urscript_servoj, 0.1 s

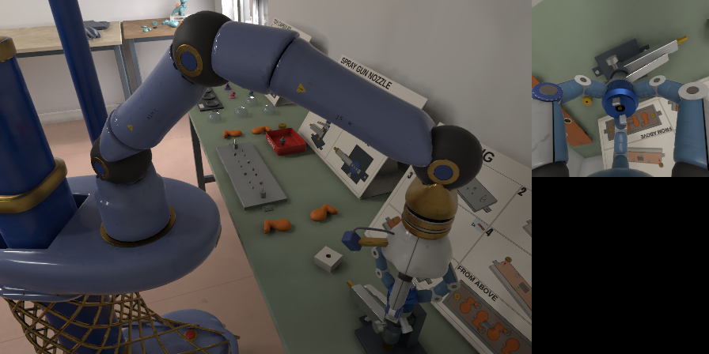R joints 27 40 5 72 -4 69 -81, 566 -227 136, -1 0 -100, 51 86 0, 35, tips 0 -26 132, 22 12 132, -22 13 132. Torso joints 478. Base. Camera 391 -609 605, -7 83 -55, 100 7 -1
servoj([0.4771, 0.6938, 0.0947, 1.2604, -0.0680, 1.1980, -1.4194])
rq_move(192)
set_thumb([0.000, -0.026, 0.132])
set_index([0.022, 0.012, 0.132])
set_middle([-0.022, 0.013, 0.132])
set_torso([0.478])
set_base([0.000, 0.000, 0.0000])

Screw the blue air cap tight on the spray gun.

servoj([0.4208, 0.6912, -0.0031, 1.2603, 0.0029, 1.1974, -1.0002])
rq_move(219)
set_thumb([0.000, -0.007, 0.120])
set_index([-0.002, -0.001, 0.112])
set_middle([0.002, -0.001, 0.113])
set_base([0.000, 0.000, 0.0002])
